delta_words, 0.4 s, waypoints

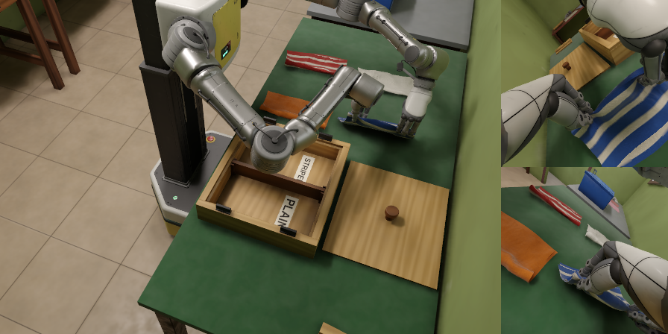R 366 997 1037, -1 100 0, 37 0 93, 0, tips 17 43 135, 26 56 136, 6 55 136, -11 52 132. L 509 996 979, 0 100 1, 37 -1 93, 0, tips 17 -39 135, 25 -53 135, 7 -54 137, -11 -51 132. Base. Camera 1064, 1 77 63, 100 -1 0

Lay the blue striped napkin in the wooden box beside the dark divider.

R left 19 up 116 open 1t502515495i498492497m500497499r500500500 L left 18 up 116 away 2 open 1t502485496i498507497m499505497r500500500 B500500500
